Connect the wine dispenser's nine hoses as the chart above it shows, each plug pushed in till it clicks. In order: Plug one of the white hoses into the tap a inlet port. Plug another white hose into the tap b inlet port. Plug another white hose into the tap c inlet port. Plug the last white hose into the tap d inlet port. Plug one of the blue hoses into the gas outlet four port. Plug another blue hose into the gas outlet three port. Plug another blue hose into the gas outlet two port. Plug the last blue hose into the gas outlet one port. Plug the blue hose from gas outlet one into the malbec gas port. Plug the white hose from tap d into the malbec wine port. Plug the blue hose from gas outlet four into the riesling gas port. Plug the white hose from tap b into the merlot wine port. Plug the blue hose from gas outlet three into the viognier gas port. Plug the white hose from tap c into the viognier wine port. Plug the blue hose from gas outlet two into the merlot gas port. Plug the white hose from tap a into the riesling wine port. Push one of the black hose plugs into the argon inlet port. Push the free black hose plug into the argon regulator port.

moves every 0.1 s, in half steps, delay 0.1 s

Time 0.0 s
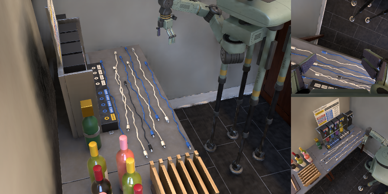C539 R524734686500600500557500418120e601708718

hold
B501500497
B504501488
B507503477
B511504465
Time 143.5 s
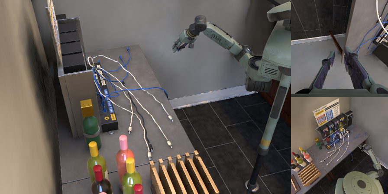C539 R542743670453583529412459475027e644746655

R503506480471526502500e506476503
R503504480471524502500e504478502
R503502489482514501500e503492501
Re500498500
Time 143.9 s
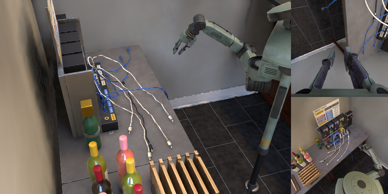C539 R543744667456587521411455497027e644742655

hold
R500500500
R501500497498502501500
R501502490489512501500e503492501
R504502482478522501500e505476502
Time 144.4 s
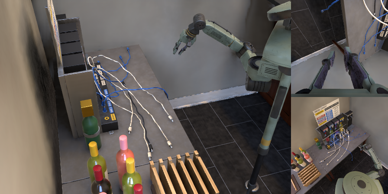C539 R543744666456587520411455500027e644742655

R504502479472526500500e501476502
R505502476471526498500e501486502
R504502475471526498500e505476502
R504500475471528498500e507472501
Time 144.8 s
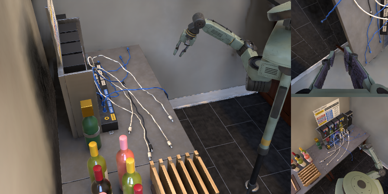C539 R544744662459590512412457522027e645738656

R505498476473528497500
R504498475472528495500
R503498473472526495500e494494501
R505496472472526495500e507472501
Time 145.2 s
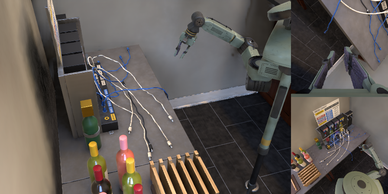C539 R545744657462593501419466548027e645735656

R506494474474526494500
R506492474473528492500
R505494472472526491500
R505492472473524490500
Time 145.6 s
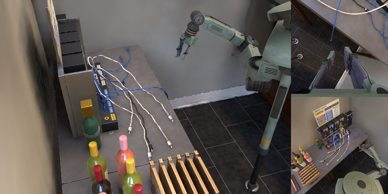C539 R546743651465593489430482569027e645731656

R505492476477522492500e514458497
R504494482483518494500e519458496
R504494491489510497500e508480498
hold
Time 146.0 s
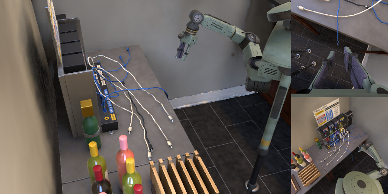C539 R547741646468593479441498581027e647726655

hold
hold
R501524502497500506517
R501554502493500511500
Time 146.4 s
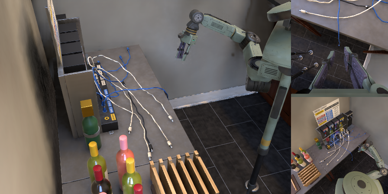C539 R547741645469592478442500582027e647725655

R504580502487500517500
R504598502483500523500e549612481
R506606503483500526500e554622469
R506608503483500526500e548624459
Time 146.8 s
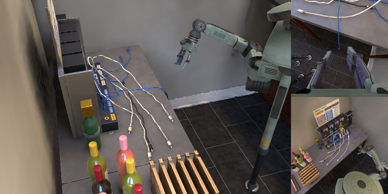C539 R547757646458585470442500582044e654743654

R505610504483500526500e540624450
R505610504483500526500e533618440
R506610503482500524500e526614432
R506612503482500524500e516608427
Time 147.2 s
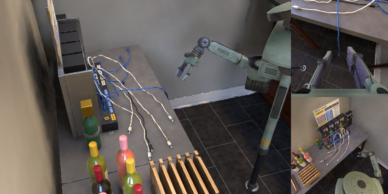C539 R549783647440569458442500582044e664776639

R505610504483500526500e509596426
R506610503483500526500
R506608503482500524500
R506608503482500524500
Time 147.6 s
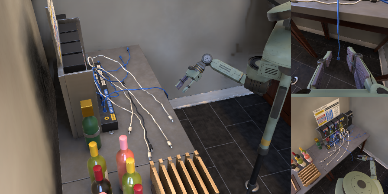C539 R550804648430552451442499582044e665791627

R507610505482500524500e475554448
R505608504483500523500e469540462
R506606506484500525500e462532473
R506598503485500522500e455522486
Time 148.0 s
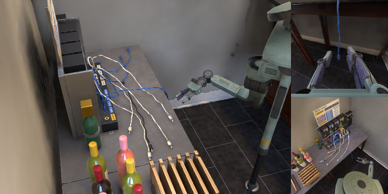C539 R551827649422530445442500582044e659803615

R506582503488500519500e460512498
R504558502493502511500e468504504
R501530502496502505500
hold
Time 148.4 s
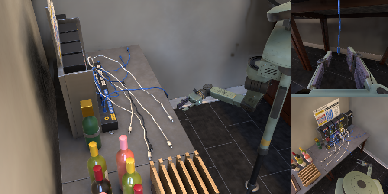C539 R552845649419513443443500582044e650806614

R501500502502500499500
R501498502
R497500499502500499508
R484506488502500499500
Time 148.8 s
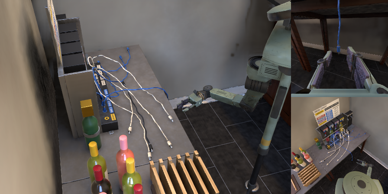C539 R552846649419513443443499582044e650806614

R470512476503500498500
R455516461505500497500
R448518456507500496500
R452516460505500497500
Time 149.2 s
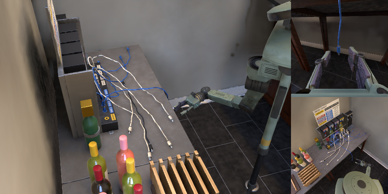C539 R546848645419516444443498582052e648808612

R466512473505500497500
R483506487e500502500
hold
R501500502
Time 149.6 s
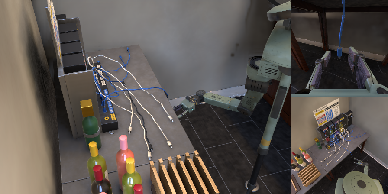C539 R539850638419519444442496582052e646810609

hold
R498500497498500501480
R487500489493500508500
R474500483488500516500
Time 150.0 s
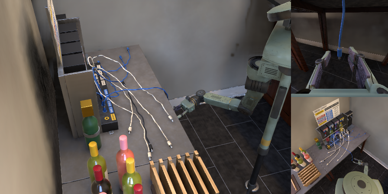C539 R538850638419518444443497582049e646810609

R468502479491500512500
R470502480
R481502488
hold
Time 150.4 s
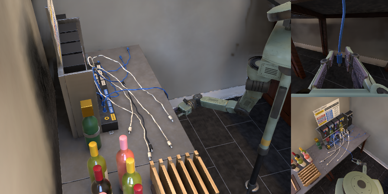C539 R532851633418509443443497582032e641811608

R500500500
R502500499500500500468
hold
R500500500
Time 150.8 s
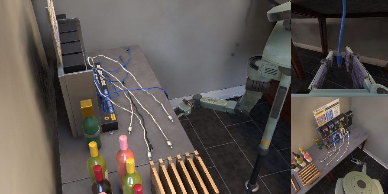C539 R532851633418509443443497582027e641811608

hold
hold
hold
hold
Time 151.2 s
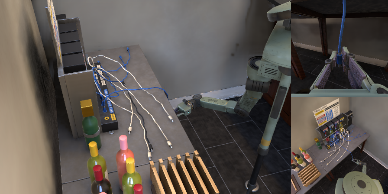C539 R532851633418509443443497582014e641811608

hold
hold
hold
hold
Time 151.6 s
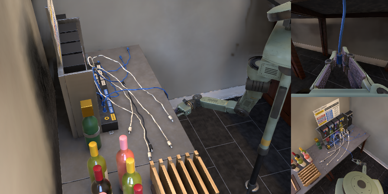C539 R532851633418509443443497582014e641811608

hold
R509480508504500495500
R522458518507500489500
R531434526512500481500e553486512
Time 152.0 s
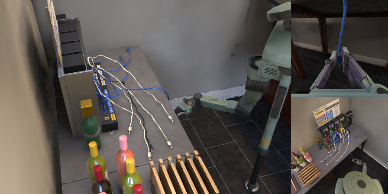C539 R534847635419514444443497582014e644811608

R532418528513500479500e557476523
R531404526517500477500e557470532
R524400518517498477500e549464541
R516396512515498478500e539454552
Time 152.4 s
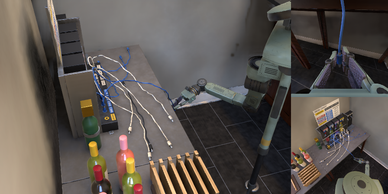C539 R540827641423535447442497582014e656805614

R508396507514500476500e529446559
R506394506516500475500e523436565
R506396506515500478500e514430570
R507394505515500478500e508420571
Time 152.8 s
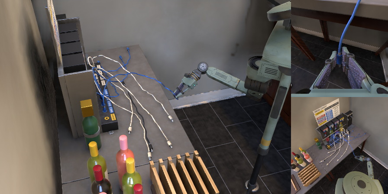C539 R542808642430552451442498581014e661795624

R508394507515500478500e499412572
R507392508517500477500
R506396506516500475500
R507392505516500475500
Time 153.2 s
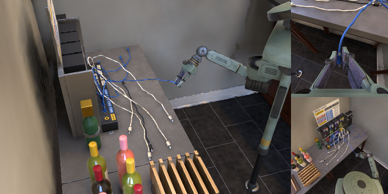C539 R543785643441569459442498581014e661777640

R507394505515500478500e472388553
R507394505515500478500e475382544
R507394505516500475500
R507396508516500475500
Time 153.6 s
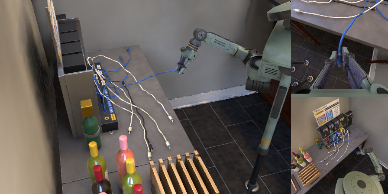C539 R545759644456585469442499581014e653746653

R506402506515500478500
R505426504512500484500
R505446504507500489500e480436502
R502472503503500494500e493462499
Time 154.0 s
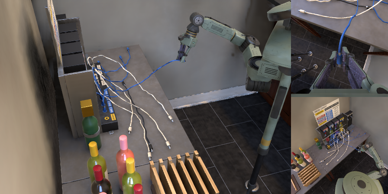C539 R546742645468592477442500581014e646727656

Re496492500
hold
hold
hold
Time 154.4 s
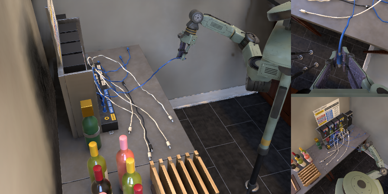C539 R547741646469592478442500581014e646726656

hold
hold
hold
R502498499504492502500
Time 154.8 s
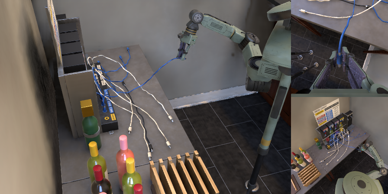C539 R547741646469592478442500581014e646726656

R501496497506482503500
R502494496509472504500
R502494495509466504500
R502494496510464506500
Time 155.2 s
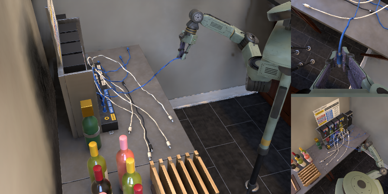C539 R547740645470593478428494569014e644727656

R502494496510464506500e502486499
R502494496510462506500e510468497
R502492495510464506500
R502494495508464507500
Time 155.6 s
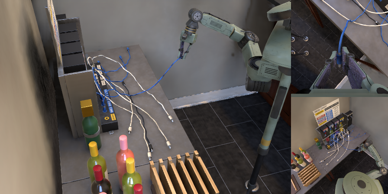C539 R547739644472593477414486549014e644724656

R502494495508464507500e496498500
R504494495510462506500e505476497
R504492495510462506500
R502492496508464507500e497492499
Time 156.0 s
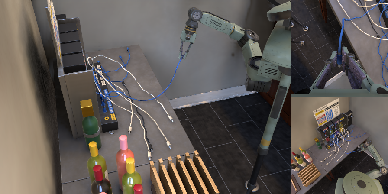C539 R548738643475594477405480522014e644722655

R502494495507464505500e491498500
R503494494507462505500e501480497
R502492495508462507500e502476496
R502492496508462507500e499488498
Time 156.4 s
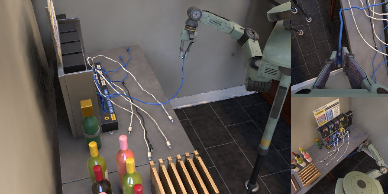C539 R548736642477594475403475494014e643719655

R502494496508462507500e499488498
R502494495508464507500e502480496
R503492494507464508500
R503492494506462506500e496500500
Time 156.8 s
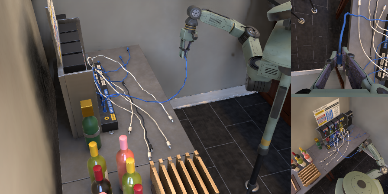C539 R549734640479595475412471463014e643716655

R502492496506462506500e501486497
R502492495508462507500e502474495
R502492495507464508500e496486498
R502492495507464508500e495490498
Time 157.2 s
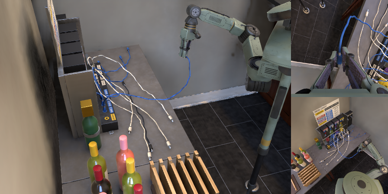C539 R550733639481595474427469439014e643712654

R502492496506462506500e500480496
R502492496506462506500e498484497
R502492495505462509500e497496499
R502494495505464509500e502486496
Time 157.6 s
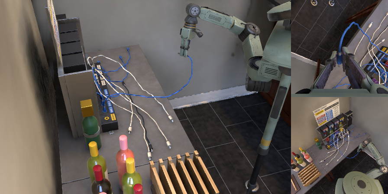C539 R550731638483595474449469420014e643710654

R503492494506462506500e502480495
R503492494506462506500e495492498
R502494495504462507500e494504501
R502492495505462509500e496490498
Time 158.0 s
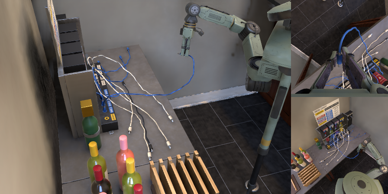C539 R550730637486595473475470408014e642708653

R503490494505462509500e500484496
R503492494504462507500e495494498
R502494496504462507500e489502501
R502492495504464507500e498488497
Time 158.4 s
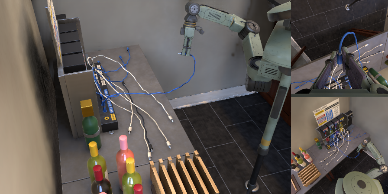C539 R551728636488595472504473404013e641706653

R502490495504464507500e502482495
R502492495505462509500e495496498
R502494495504462507500e494504501
R503492494504464507500e498488497
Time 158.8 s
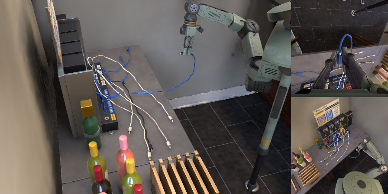C539 R551726635490596472532477408013e640705652

R503490494502462508500e500484496
R502492495502462508500e495496498
R502494495502466508500
R502494495501472506500
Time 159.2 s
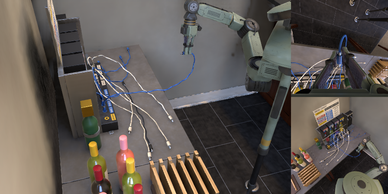C539 R552725634492596472554481418013e640703652

R502494496502476503500e499494498
R500496500501486502500
R500498500
hold
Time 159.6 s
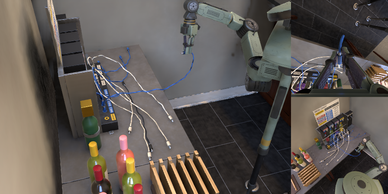C539 R552724633493596472566483427013e638703652

hold
hold
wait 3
B502498502
B506494504
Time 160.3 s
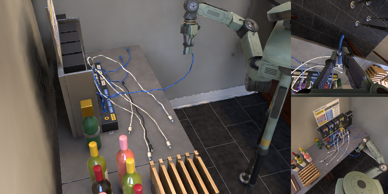C539 R552724633493596472566483426013e639703652

B511489506
B516485508
B521481512
B526477514
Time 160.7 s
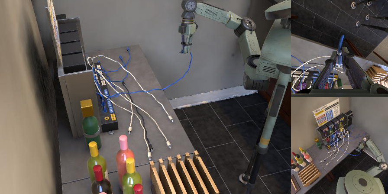C539 R549724636493596472567483427013e635703657

B529474516
B533470518
B536468520
B540465522
